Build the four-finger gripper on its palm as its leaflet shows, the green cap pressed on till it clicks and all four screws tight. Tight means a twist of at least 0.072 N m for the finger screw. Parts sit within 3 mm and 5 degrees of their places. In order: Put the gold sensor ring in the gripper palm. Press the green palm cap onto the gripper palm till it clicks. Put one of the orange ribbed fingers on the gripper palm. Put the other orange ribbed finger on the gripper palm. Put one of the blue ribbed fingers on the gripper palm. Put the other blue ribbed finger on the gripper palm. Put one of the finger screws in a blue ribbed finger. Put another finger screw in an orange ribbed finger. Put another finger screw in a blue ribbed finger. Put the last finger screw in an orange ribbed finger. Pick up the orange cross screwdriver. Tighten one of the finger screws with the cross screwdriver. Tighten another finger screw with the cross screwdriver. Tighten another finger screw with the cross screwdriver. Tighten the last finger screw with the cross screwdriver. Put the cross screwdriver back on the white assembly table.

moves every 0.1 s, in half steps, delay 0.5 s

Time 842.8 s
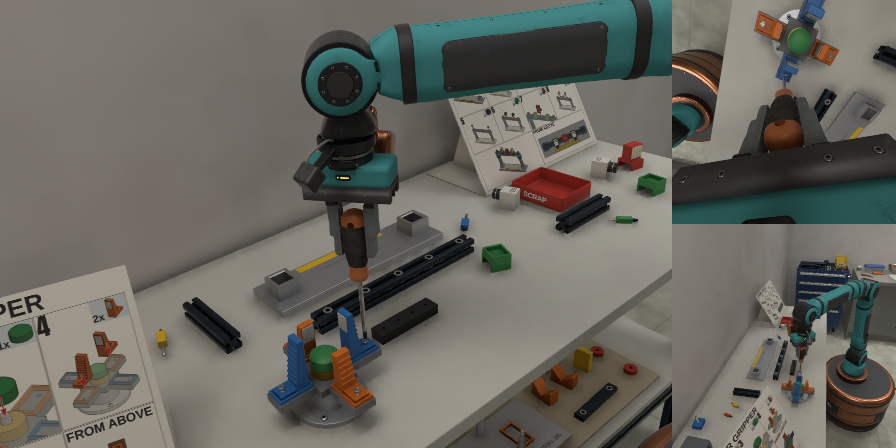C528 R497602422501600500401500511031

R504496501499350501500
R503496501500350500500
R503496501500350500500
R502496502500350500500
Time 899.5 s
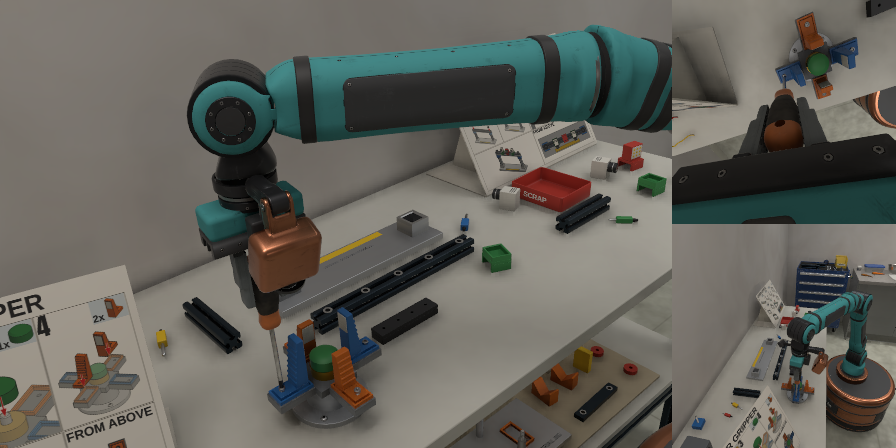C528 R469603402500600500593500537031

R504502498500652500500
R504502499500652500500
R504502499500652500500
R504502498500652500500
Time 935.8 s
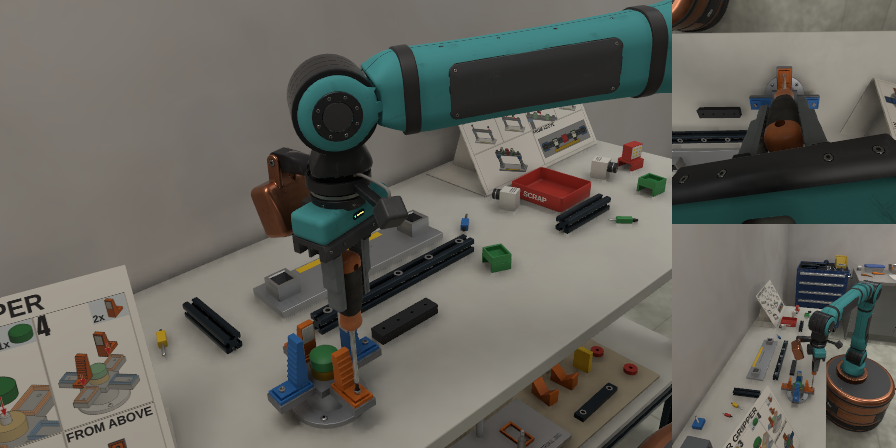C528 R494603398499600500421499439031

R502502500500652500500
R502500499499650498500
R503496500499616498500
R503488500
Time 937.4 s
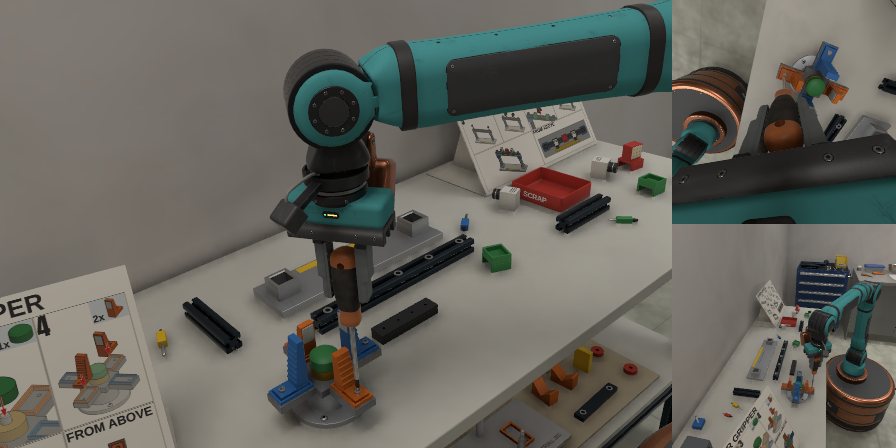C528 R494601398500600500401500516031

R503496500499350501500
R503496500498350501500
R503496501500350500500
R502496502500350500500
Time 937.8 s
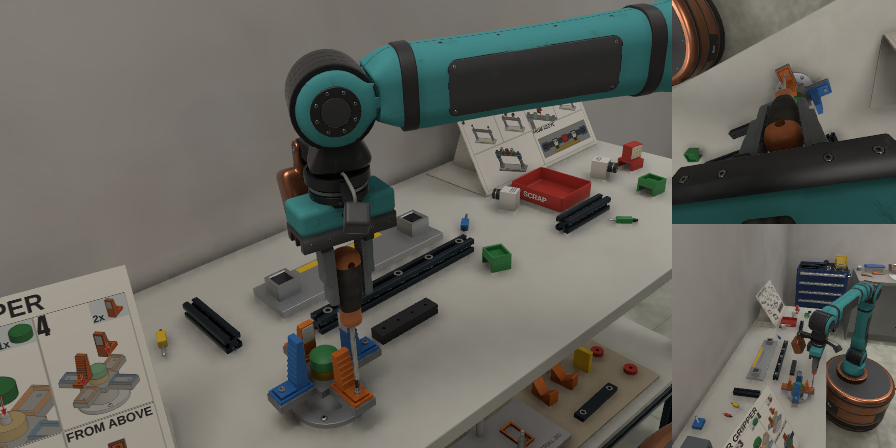C528 R494601398500600500420500440031

R502498500500350500500
R502498500500350500500
R502498501500350500500
R503496499500350500500
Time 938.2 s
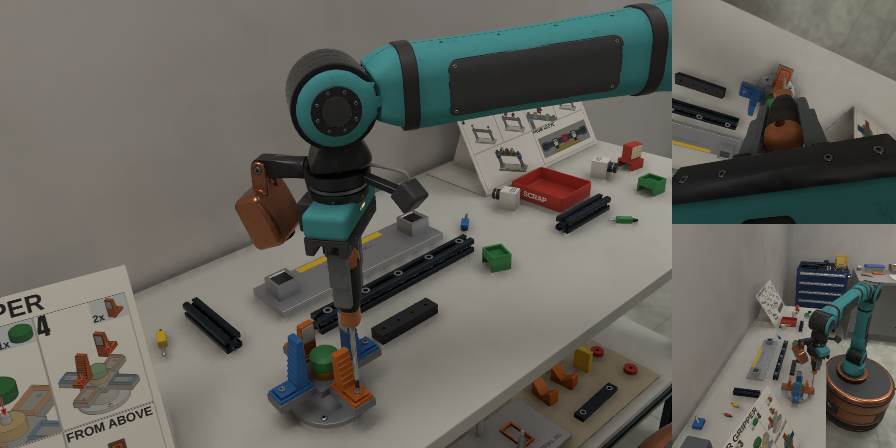C528 R494601398500600500488500401031

R501496499500350500500
R502496499500350500500
R502496499500348500500
R502496500500350500500
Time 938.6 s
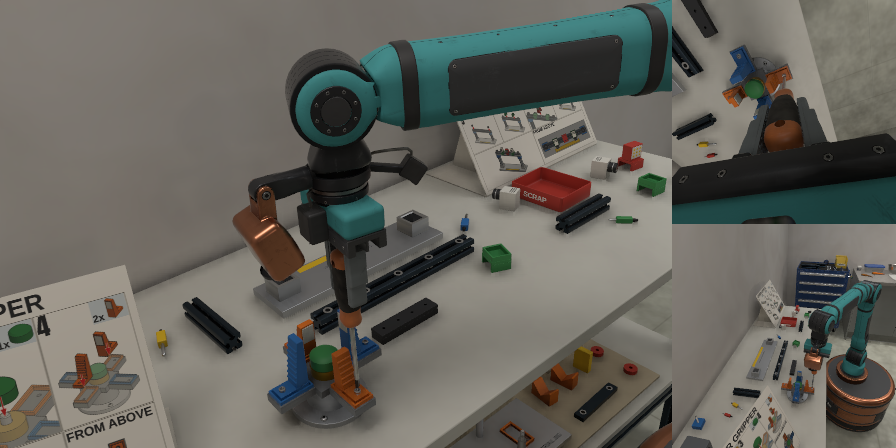C528 R494602398500600500563500422031

R502500500500378500500
R502508498500422500500
R503512499
R503508499500484500500
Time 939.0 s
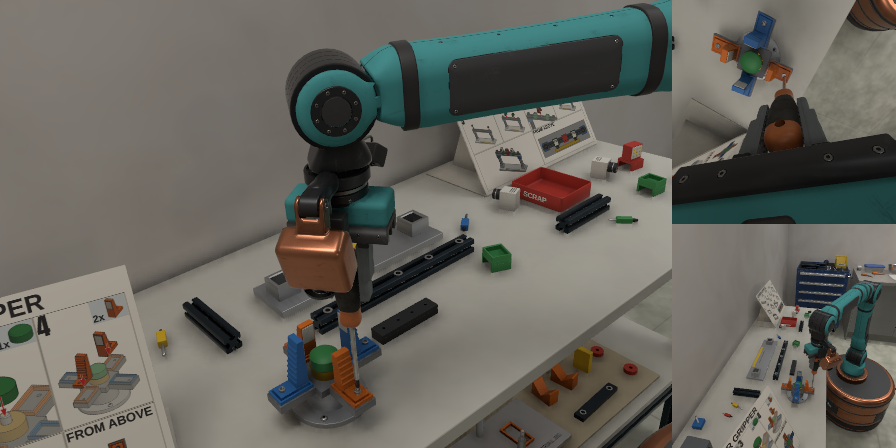C528 R494601398500600500600500492031

hold
hold
hold
hold
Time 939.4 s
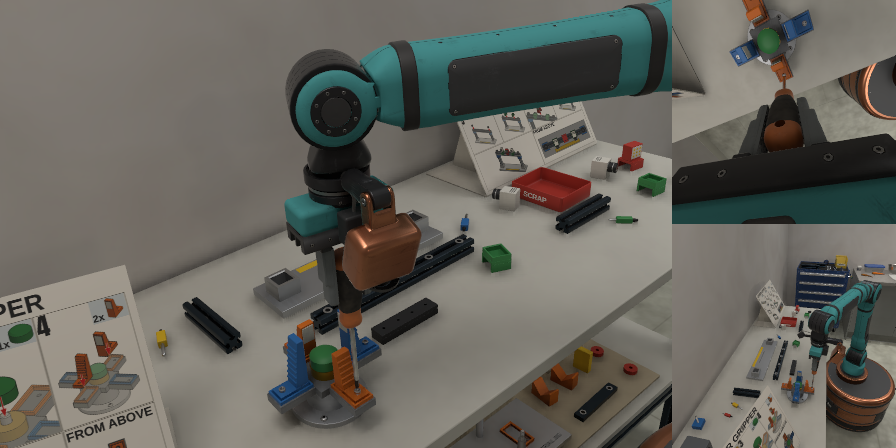C528 R493602398500600500586500551031

R503502499501546498500
R503502499501592498500
R503502499501628498500
R504502500500644500500
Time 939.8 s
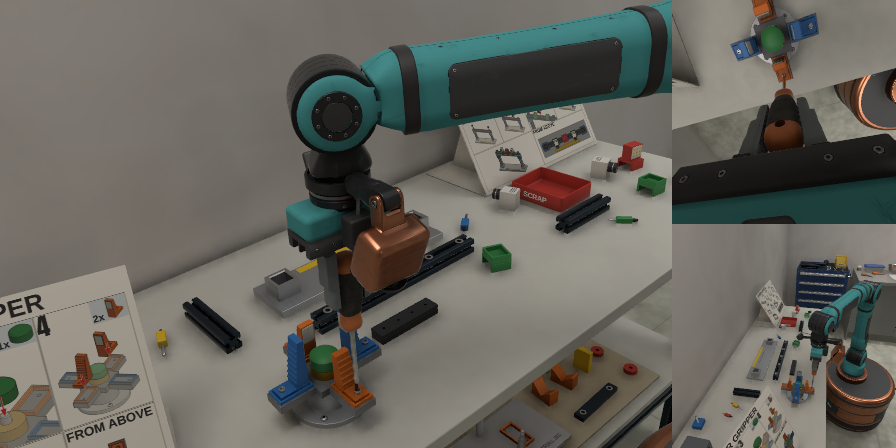C528 R493603398499600500584501555031

R504502501500650500500
R506502500500652500500
R504502499500652500500
R504502500499652498500
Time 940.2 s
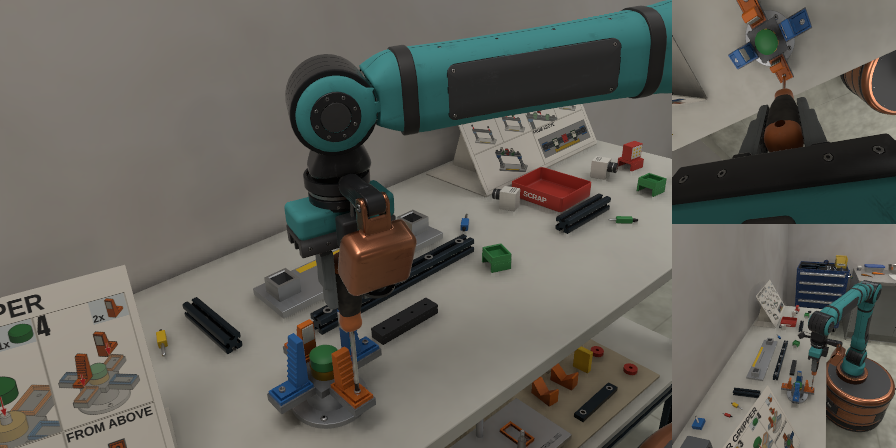C528 R493603398500600500597500523031

R504502500499652498500
R504502499499652499500
R504502498500654500500
R505502498501654498500
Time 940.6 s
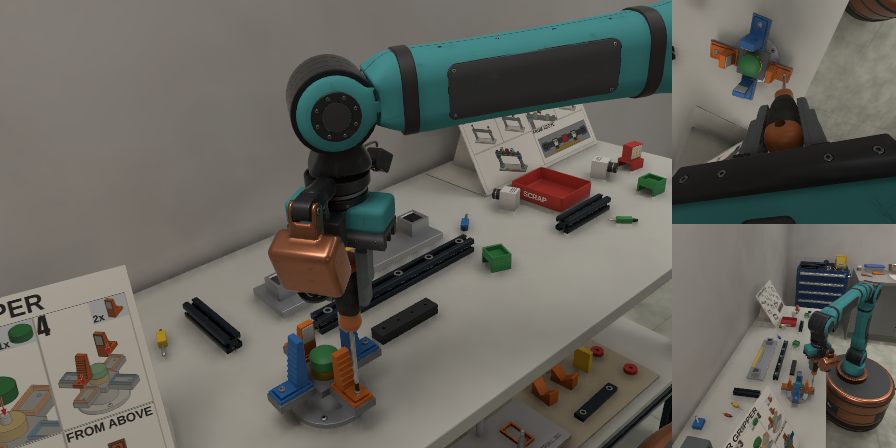C528 R494603398500600500584500446031

R505502497500654498500
R504502498500652498500
R503502497500652498500
R503502497499652498500
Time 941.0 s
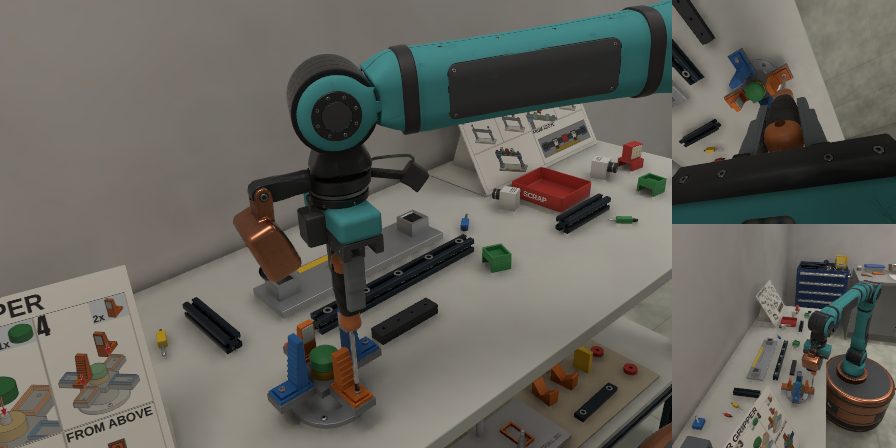C528 R494603398499600500520500402031

R503502498499652498500
R503502497499652499500
R501502498498652499500
R501502498499652497500
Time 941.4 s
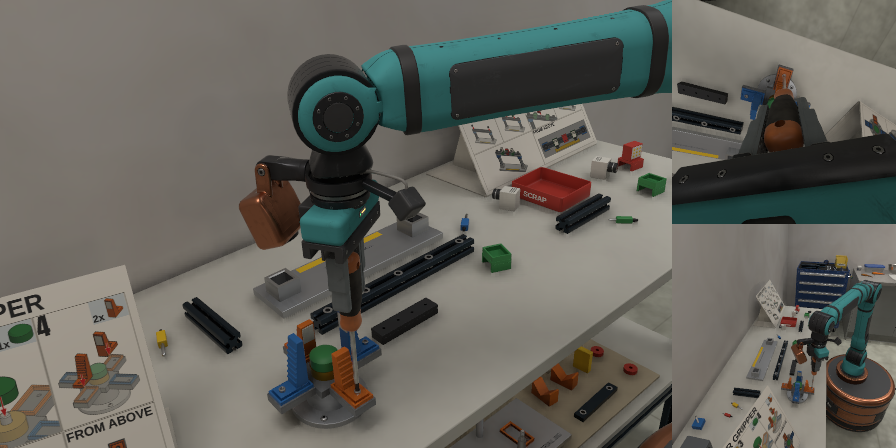C528 R494603398499600500443499418031

R500502498498654498500
R502502498500654498500
R502502500500654500500
R502500499500650500500
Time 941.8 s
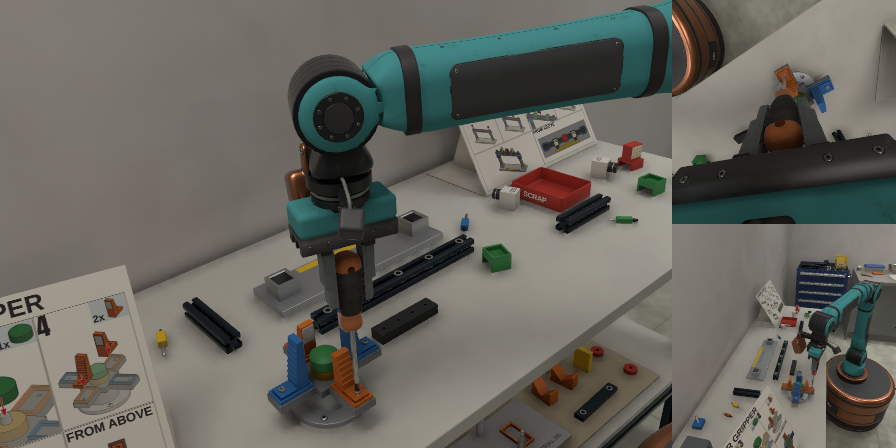C528 R494603398499600500401499485031

R503496500499616498500
R503488500
R503486499500498500500
R504486500500432500500
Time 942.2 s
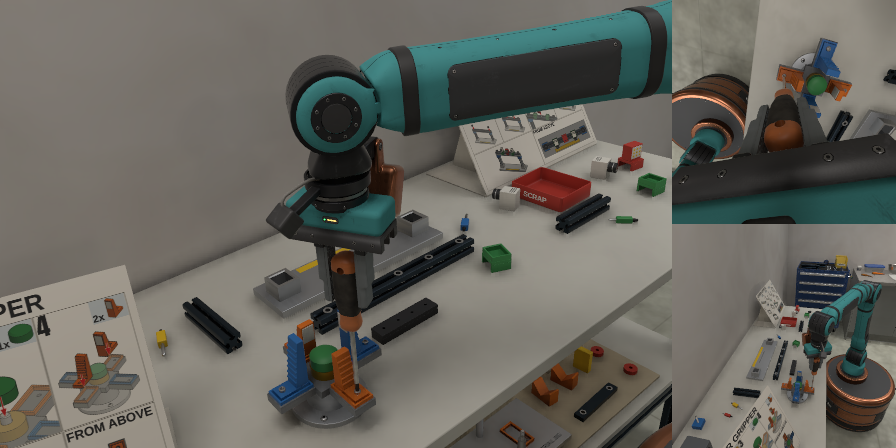C528 R494603398500600500421500561031

R504490500499386502500
R503494499500362500500
R504496498500354500500
R504496499501352502500
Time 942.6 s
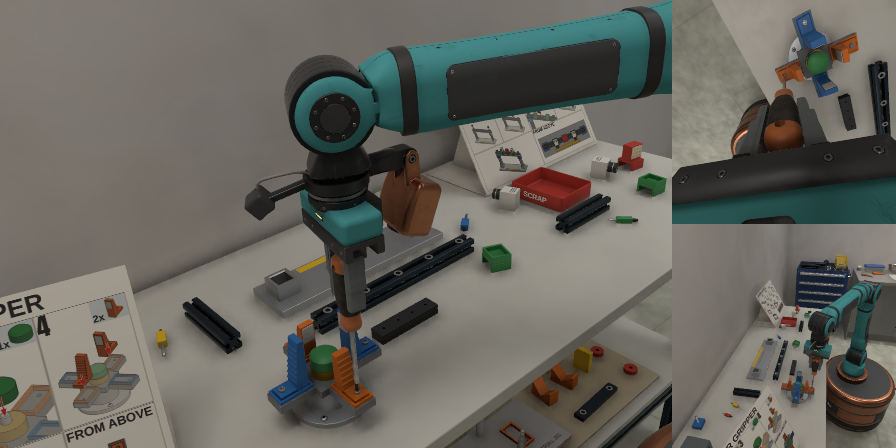C528 R493602398500600500456500590031

R504498500501352502500
R504496501501350502500
R504496500500350502500
R502496500500350500500
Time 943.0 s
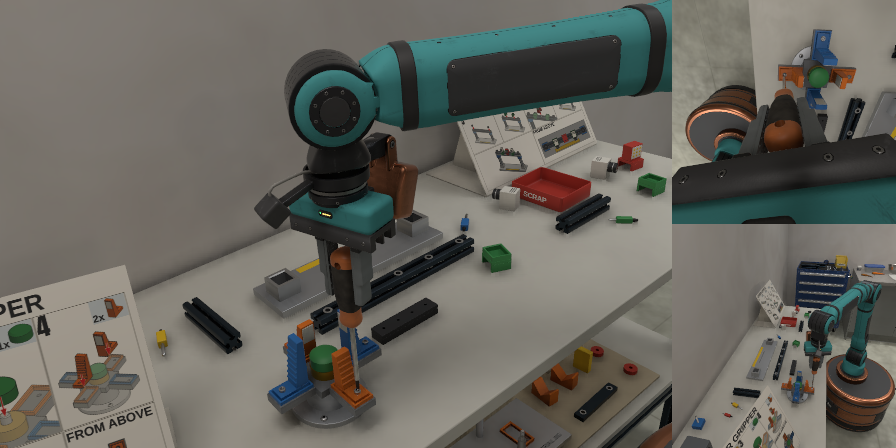C528 R494602398500600500411501545031

R503496499500350500500
R503496499500350500500
R503498500499350501500
R503496500498350501500
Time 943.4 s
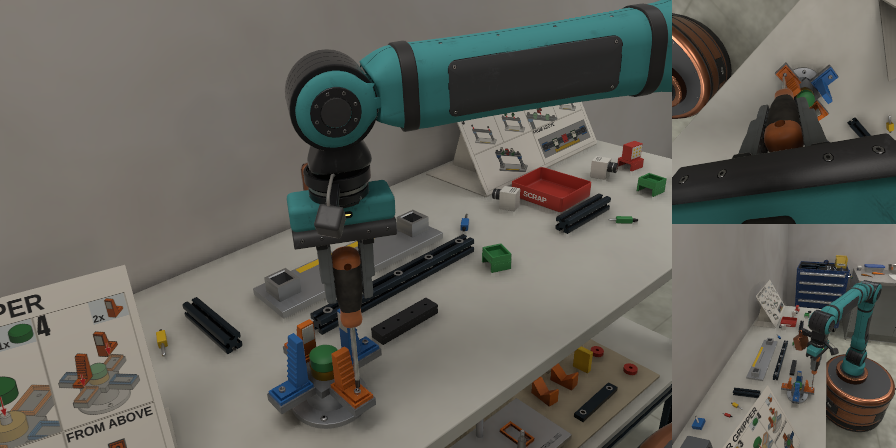C528 R494602398500600500406500467031

R503496501498350501500
R502496502500350500500
R502496502500350500500
R502498500500350500500
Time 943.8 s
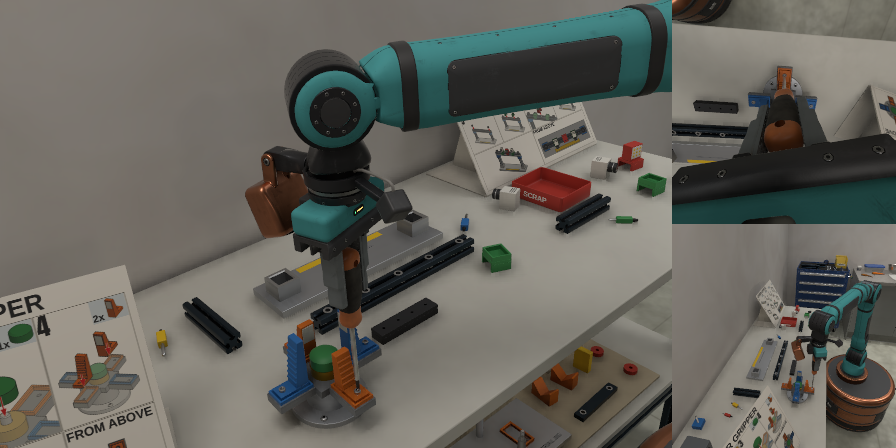C528 R494602398500600500459500409031

R502498501500350500500
R503498499500348500500
R503496500500348500500
R502496499500350500500
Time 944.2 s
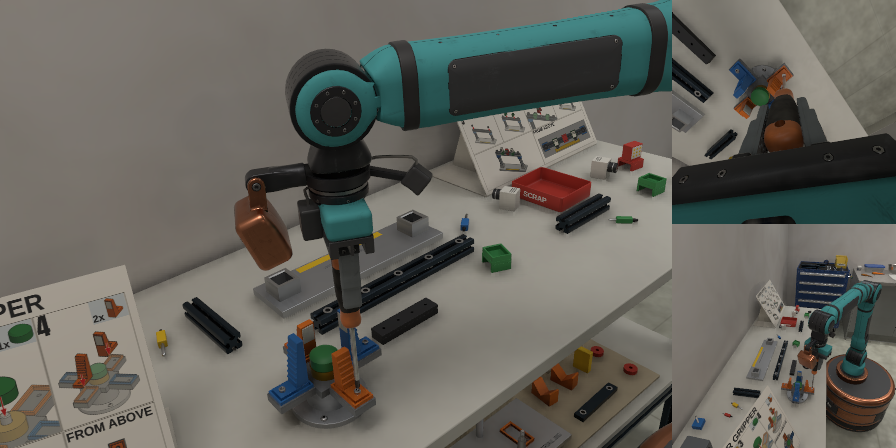C528 R494602398500600500537500407031

R502496499500350500500
R502496498500350500500
R502502498500378500500
R502508498500422500500
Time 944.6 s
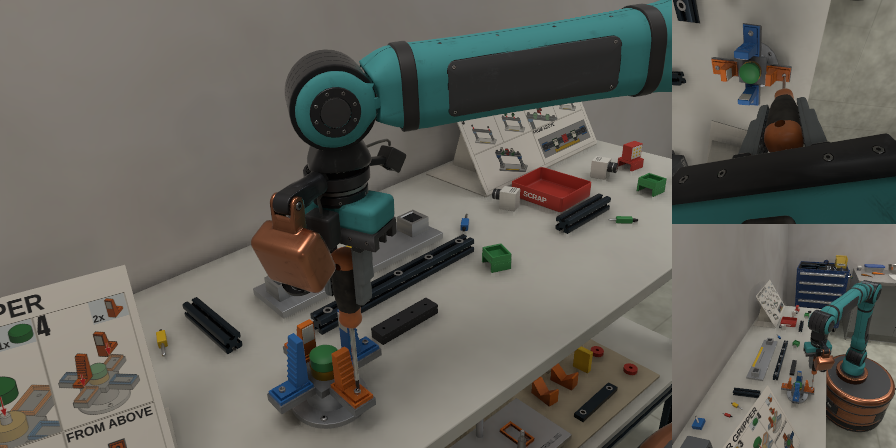C528 R494602398500600500593500463031

R503510499500462500500
hold
R503502499500494500500
hold
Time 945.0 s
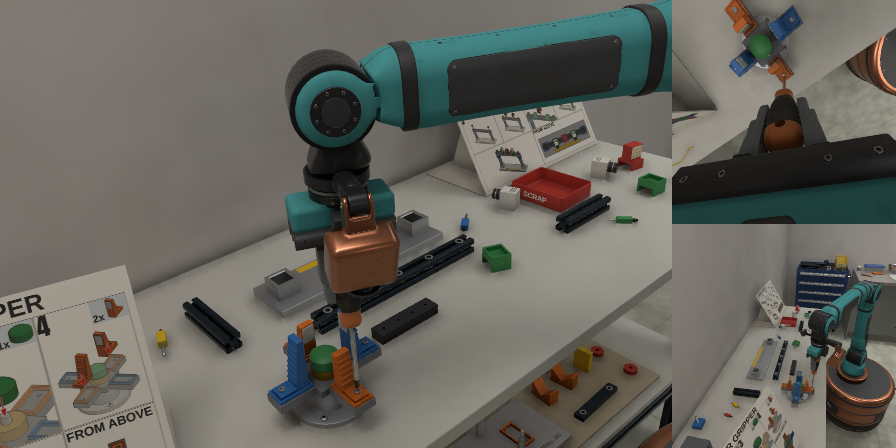C528 R494602398500600500592500539031

hold
hold
R503502499500546500500
R504502501500590500500
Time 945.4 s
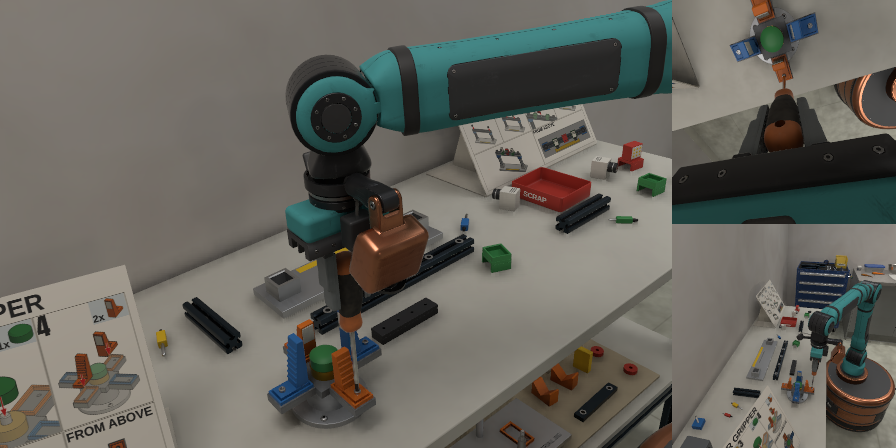C528 R494603398500600500584500554031

R504502500500628500500
R504502502500644500500
R504502501500650498500
R504502500500652498500
R504502499500652498500
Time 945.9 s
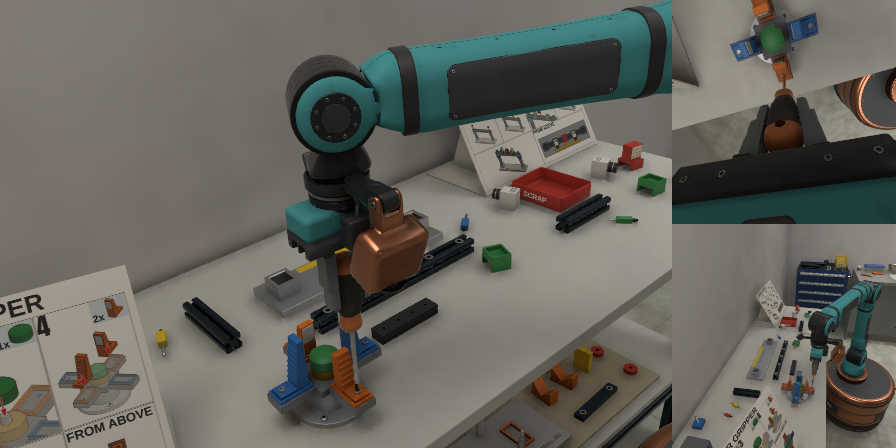C528 R493603398500600500589500546031

R504502500500652500500
R504502500500652500500
R504502499500652500500
R504502498501652498500
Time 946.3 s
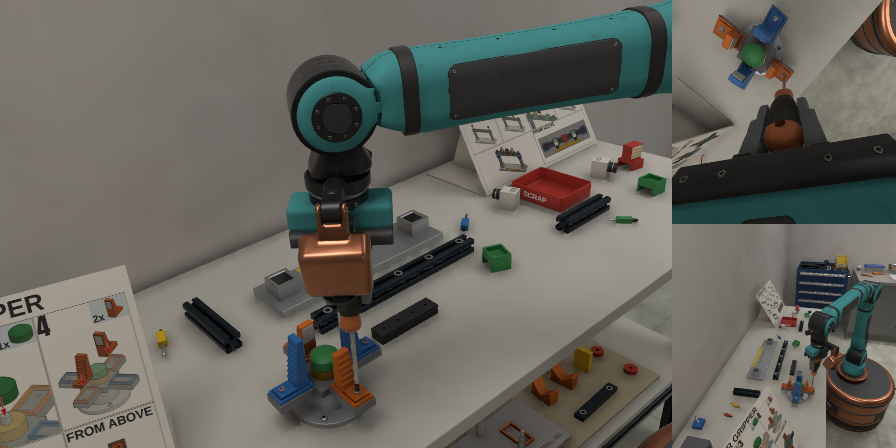C528 R493603398500600500597500474031

R505502498501652498500
R504502499500652498500
R504502498500652498500
R504502497500652498500
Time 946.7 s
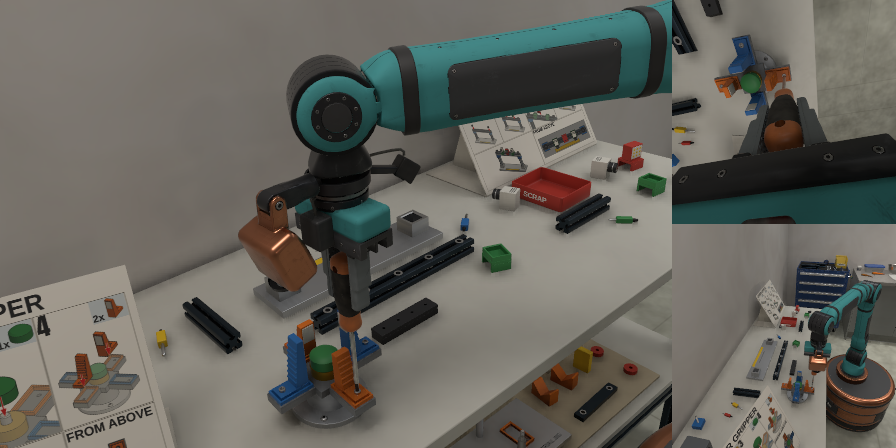C528 R494603398499600500548500412031

R503502497499654498500
R503502498499654498500
R503502497499652499500
R503502499498652499500
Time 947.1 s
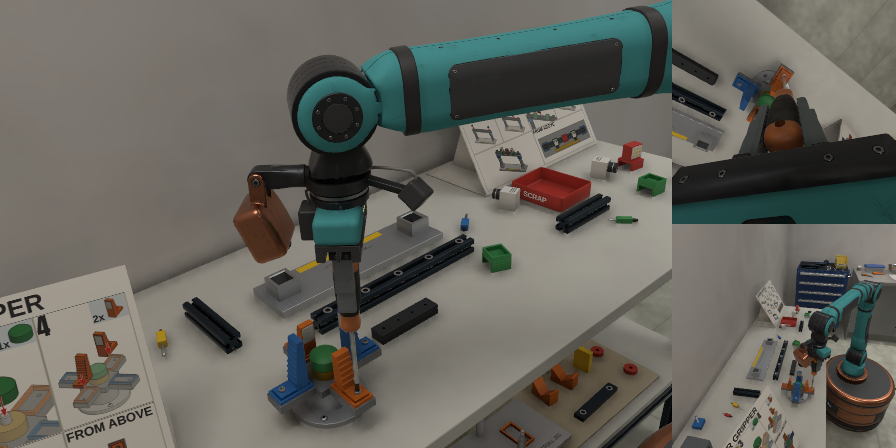C528 R494603398499600500470500405031

R503502499499652497500
R502502498498652498500
R502502498500652498500
R501502498500652498500
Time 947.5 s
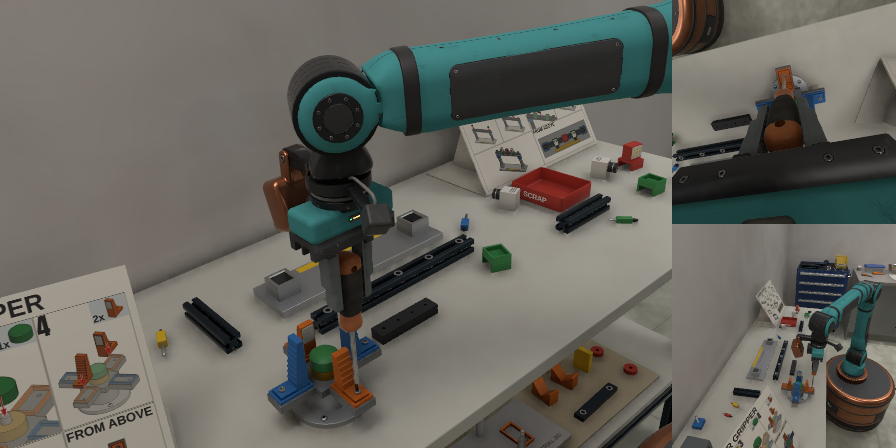C528 R494603398499600500410499456031

R502500499499650498500
R502496499499616498500
R503488500
R503486499498498499500
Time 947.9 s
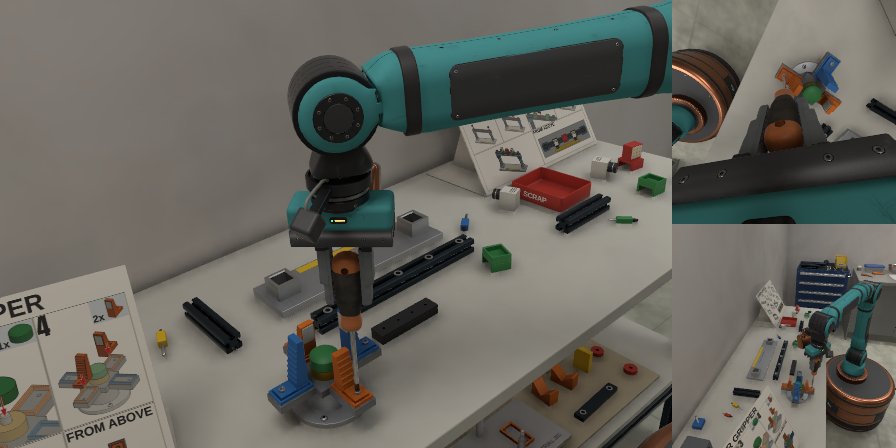C528 R494603398499600500406499534031

R504486500500434500500
R504490500500386500500
R503494499499364502500
R503496500499354502500
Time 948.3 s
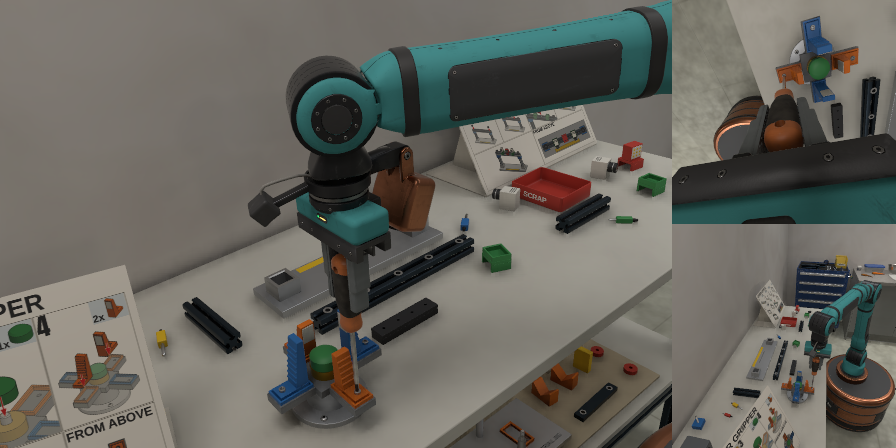C528 R494603398500600500452500588031

R504496499501352502500
R504496500501350502500
R504496499501350502500
R504498500500350502500
